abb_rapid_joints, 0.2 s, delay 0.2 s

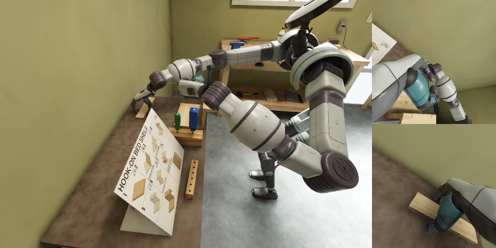R joints 112 -1 -89 41 54 -58 52, 1021 116 20, 0 0 -100, 100 -1 0, 76, tips 22 10 153, 30 106 155, 6 106 154. L joints 54 70 -7 114 116 -46 66, 680 287 359, 0 -100 -10, -95 -3 31, 4, tips 24 -41 133, 27 -76 135, 9 -54 93. Torso joints 376. Base. Camera 593 1091 727, 11 -77 -62, -99 -14 1
T_ROB_R: MoveAbsJ [111.6,-0.6,-88.8,40.9,53.8,-57.5,52.3], vmax, fine, tool0;
T_ROB_R: g_MoveTo 75.5;
T_ROB_R: Set_thumb [21.7,10.2,153.4];
T_ROB_R: Set_index [30.2,106.0,154.7];
T_ROB_R: Set_middle [5.8,106.2,154.4];
T_ROB_L: MoveAbsJ [53.8,69.6,-6.6,113.7,116.0,-46.3,65.7], vmax, fine, tool0;
T_ROB_L: g_MoveTo 4.1;
T_ROB_L: Set_thumb [24.1,-40.6,132.9];
T_ROB_L: Set_index [26.6,-76.2,135.2];
T_ROB_L: Set_middle [8.8,-54.1,92.6];
Set_torso [376.2];
Set_base [0.0,0.0,0.0];

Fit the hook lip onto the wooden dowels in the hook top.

T_ROB_R: MoveAbsJ [111.4,-0.8,-88.8,40.6,53.7,-57.4,52.2], vmax, fine, tool0;
T_ROB_R: g_MoveTo 66.8;
T_ROB_R: Set_thumb [21.6,13.7,153.4];
T_ROB_R: Set_index [30.2,101.0,154.7];
T_ROB_R: Set_middle [5.8,101.7,154.4];
T_ROB_L: MoveAbsJ [53.9,69.5,-6.7,113.6,116.0,-46.4,65.7], vmax, fine, tool0;
T_ROB_L: Set_thumb [24.2,-40.7,132.9];
T_ROB_L: Set_index [26.3,-76.6,135.5];
T_ROB_L: Set_middle [8.8,-53.9,92.2];
Set_base [0.1,0.0,0.0];
